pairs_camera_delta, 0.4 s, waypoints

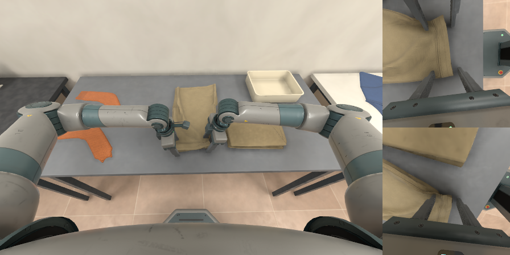R 79 79 738, -19 52 83, 11 85 -51, 68. L -71 93 728, 16 50 85, 12 85 -52, 73. Base. Head 0 54. Camera 1473, 0 -58 -82

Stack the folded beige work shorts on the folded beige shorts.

R: position x=-1 y=+3 z=+5 | L: position x=+1 y=+2 z=+4 | base forward=+0 left=+0 turn_left=+0.0 | head pan=+0.1 tilt=-0.2
